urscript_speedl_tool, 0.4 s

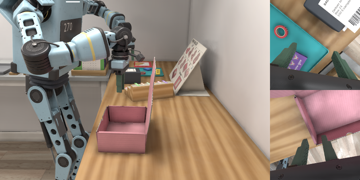R -56 333 1040, -1 100 0, -18 0 -98, 30. L -54 373 1807, 6 100 -5, -90 3 -44, 81. Base. Camera 494, 0 31 95, 100 -1 0

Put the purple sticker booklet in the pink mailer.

speedl(in_tool([0.000, 0.000, 0.000, 0.00, 0.00, 0.00]), a=5) # right
rq_move(185) # right
speedl(in_tool([-0.117, -0.049, 0.021, -0.04, -0.05, 0.26]), a=5) # left
rq_move(67) # left
set_base([0.000, 0.000, 0.000])
